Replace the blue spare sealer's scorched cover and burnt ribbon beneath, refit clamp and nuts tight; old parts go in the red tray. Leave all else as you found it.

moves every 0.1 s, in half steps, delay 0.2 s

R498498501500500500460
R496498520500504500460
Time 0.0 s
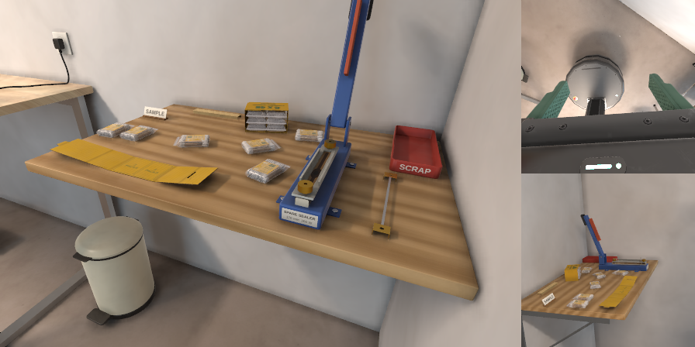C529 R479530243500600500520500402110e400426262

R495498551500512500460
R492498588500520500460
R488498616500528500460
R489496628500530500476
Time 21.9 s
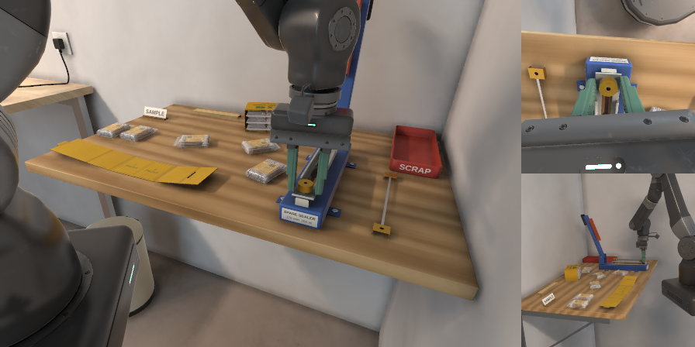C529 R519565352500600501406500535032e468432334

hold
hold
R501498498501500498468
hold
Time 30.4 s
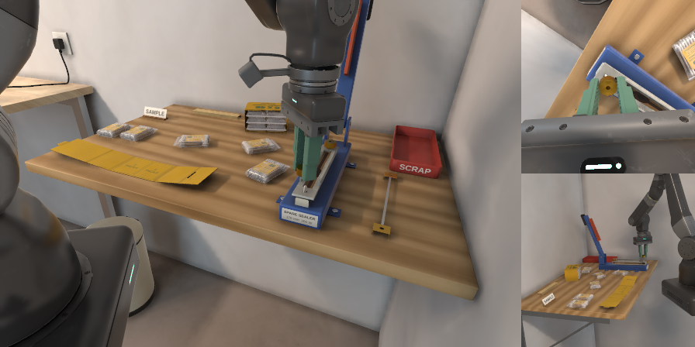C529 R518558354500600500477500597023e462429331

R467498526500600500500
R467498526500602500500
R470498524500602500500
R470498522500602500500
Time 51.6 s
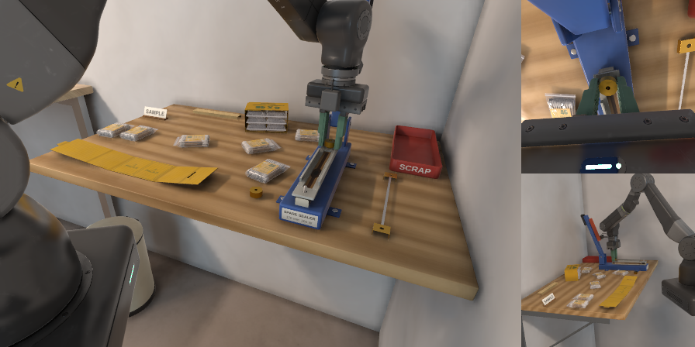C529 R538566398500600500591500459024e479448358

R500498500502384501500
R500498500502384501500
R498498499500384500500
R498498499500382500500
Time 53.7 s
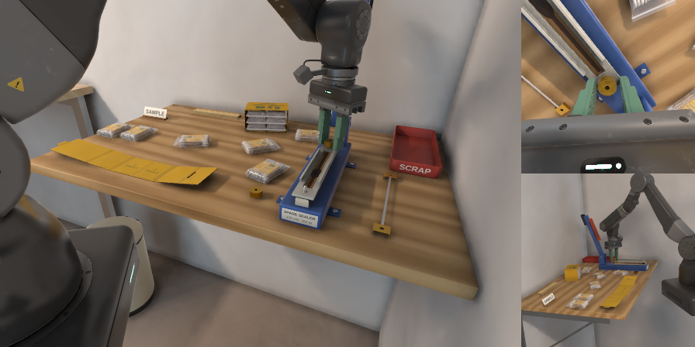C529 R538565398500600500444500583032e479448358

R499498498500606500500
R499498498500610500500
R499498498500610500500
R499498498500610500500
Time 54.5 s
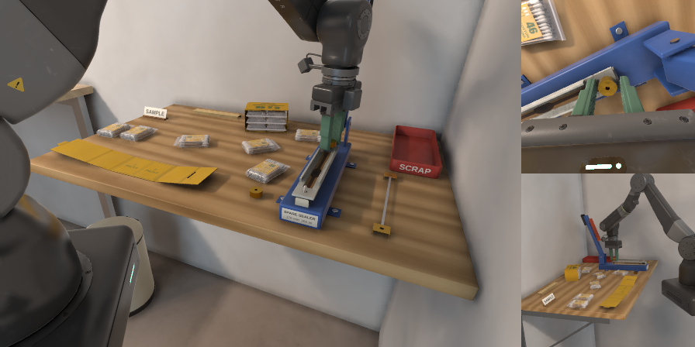C529 R539565398500600500576500565032e479448358

R498498499500610500500
R499498498500610500500
R499498498500610500500
R499498498500610500500
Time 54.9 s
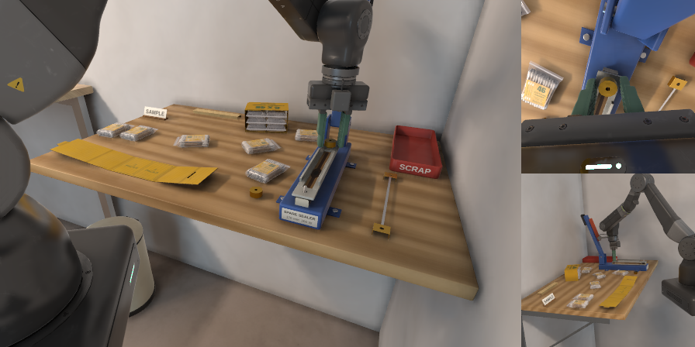C529 R538565398499600500599500488032e479448358

R499498498500610500500
R499498498500610500500
R499498498500610500500
R499498498500602500500
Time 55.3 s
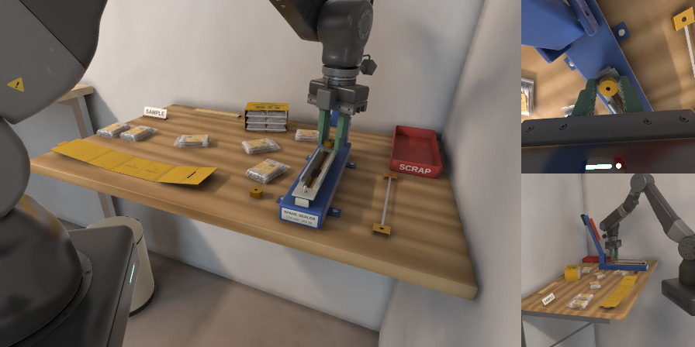C529 R538565398499600500558500419032e479448358

R499498498500564500500
hold
hold
R498498499500500500500
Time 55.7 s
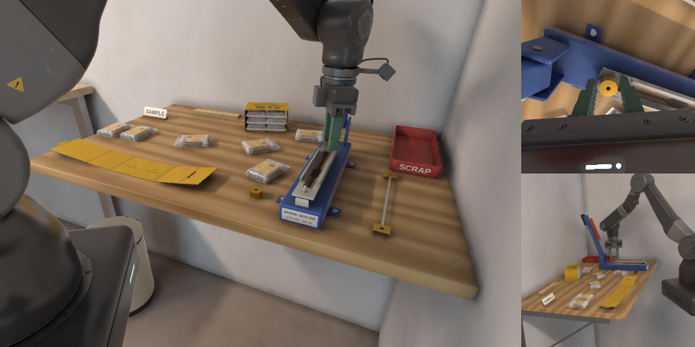C529 R538565398499600500504500400032e479448358

hold
hold
R499498498501500498468
hold
hold
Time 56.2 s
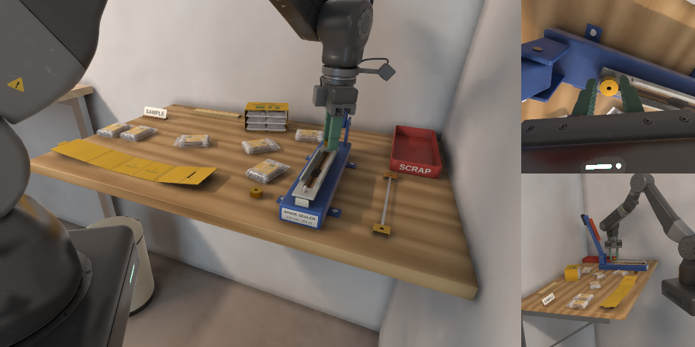C529 R538565398499600500503500400032e479448358

hold
hold
hold
R498498499500492500500
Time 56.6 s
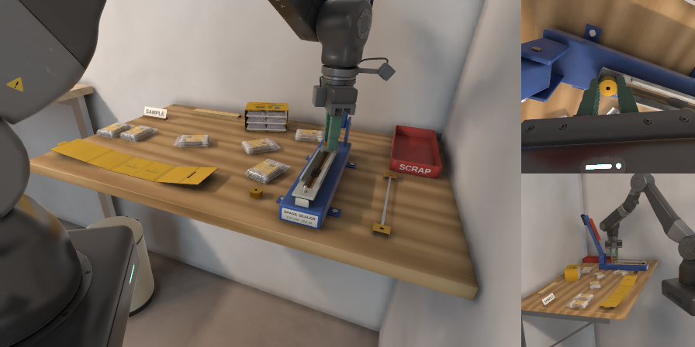C529 R538565398500600500502500400022e479448358

R498498499500454500500
R498498499500412500500
R499498498500394500500
R499498498500390500500
R499498498500388500500
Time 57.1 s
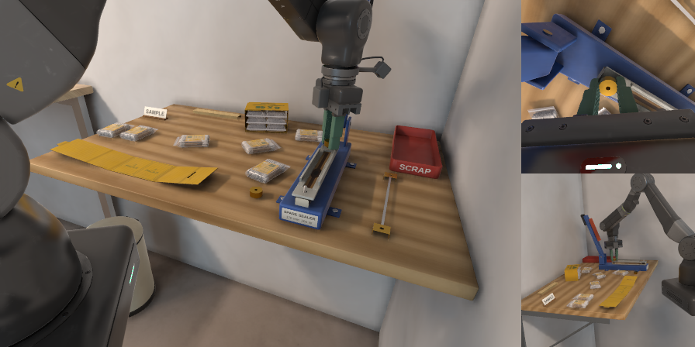C529 R538565398500600500535500406022e479447358

R499498498500390500500
R499498498500390500500
R499498498500390500500
R499498498500390500500
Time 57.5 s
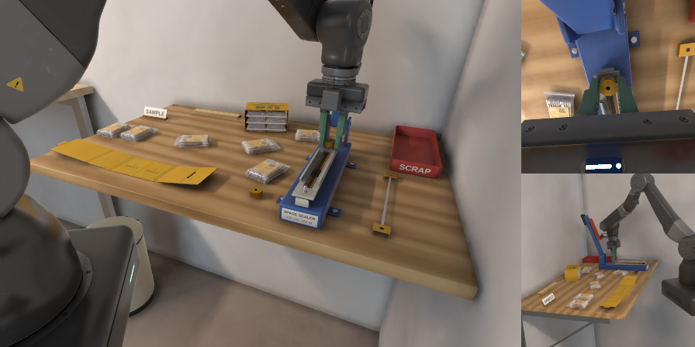C529 R538565398500600500593500462022e479447358

R499498498500390500500
R499498498500390500500
R499498498500390500500
R499498498500390500500
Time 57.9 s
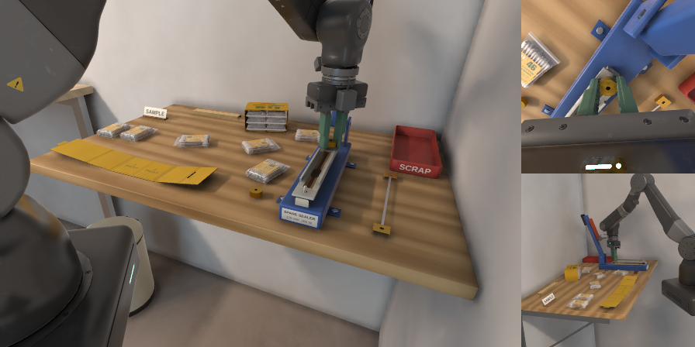C529 R538565398500600500590500543022e479447358

R501498498500390500500
R501498498500390500500
R501498498500390500500
R501498498500390500500
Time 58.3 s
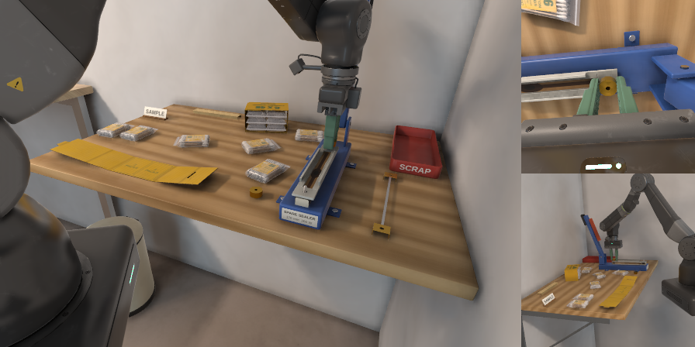C529 R538565398500600500530500595022e479447358

R499498498500398500500
R498496499500436500500
R498494499500476500500
R499494498
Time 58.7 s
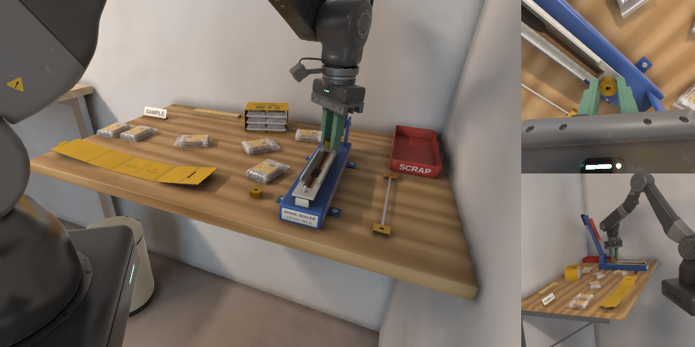C529 R538565398500600500452500588022e479447358

hold
hold
hold
hold
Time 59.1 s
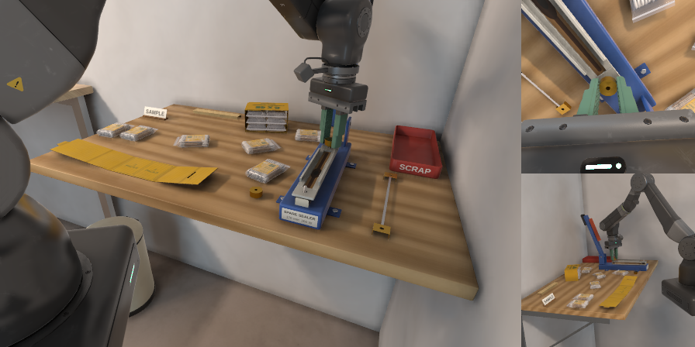C529 R538565398500600500443500582022e479447358

hold
R499496498
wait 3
R499480498
R497464497501506498500
R490464499501528498500
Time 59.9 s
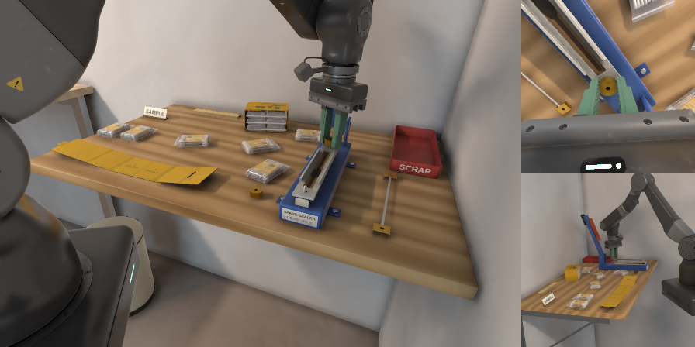C529 R538564398500600499443500582022e478447358

R481474501500556500500
R472482504500582500500
R463490506500600500500
R455496505500606500500
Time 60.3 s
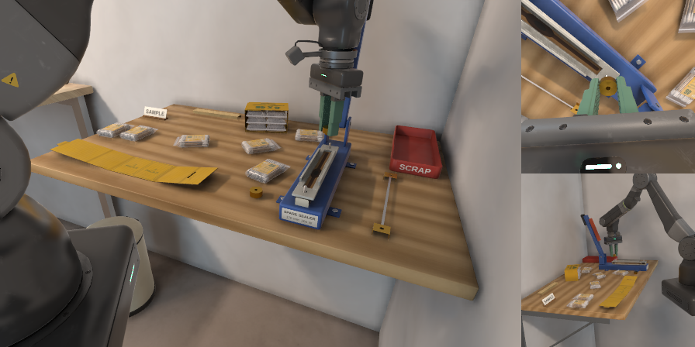C529 R536557398501600500470500595022e475444356

R455496505500606500500
R454498507500606500500
R457498510502608501500
R463498512502608501500
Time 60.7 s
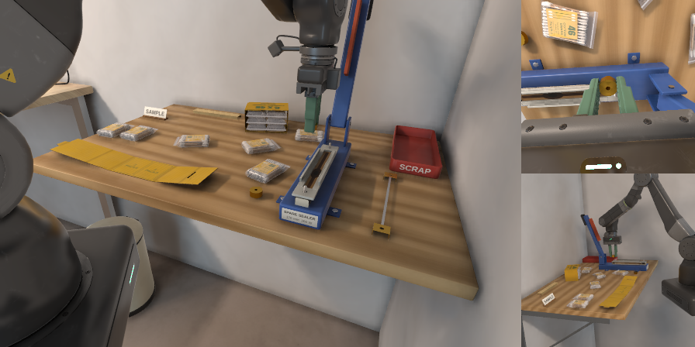C529 R527557400500600499546500589022e470441355

R471498514500608500500
R478498516499608502500
R484500518500606500500
R488506517500596500500
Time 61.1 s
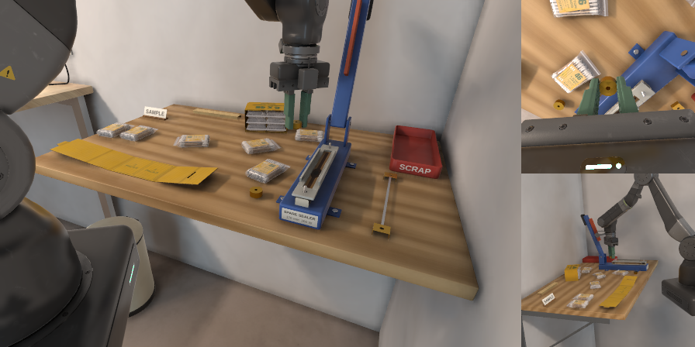C529 R519557403500600499596500528022e466440356

R490518518500580500500
R494546513502546501500
R495570509502516501500
R497576503
